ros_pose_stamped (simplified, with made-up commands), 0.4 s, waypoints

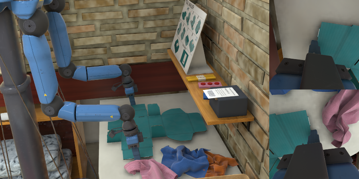R 443 -256 16, 15 -8 -99, 1 -100 8, 0. L 439 292 16, 15 9 -99, 1 -100 -8, 0. Base. Camera 445 -1567 946, 0 91 -41, 100 -3 -6
right_pose: {position: {x: 0.4426, y: -0.2563, z: 0.0164}, orientation: {x: 0.996, y: 0.006, z: 0.075, w: 0.041}}
right_gripper: {position: 0.0000}
left_pose: {position: {x: 0.4386, y: 0.2923, z: 0.0164}, orientation: {x: -0.996, y: -0.002, z: -0.073, w: 0.043}}
left_gripper: {position: 0.0000}
base: {forward: 0.0000, left: 0.0000, turn_left: 0.000}

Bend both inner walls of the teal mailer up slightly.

right_pose: {position: {x: 0.4429, y: -0.2496, z: 0.0329}, orientation: {x: 0.996, y: -0.016, z: 0.081, w: 0.032}}
left_pose: {position: {x: 0.4396, y: 0.2849, z: 0.0330}, orientation: {x: -0.996, y: -0.024, z: -0.076, w: 0.034}}
left_gripper: {position: 0.0001}
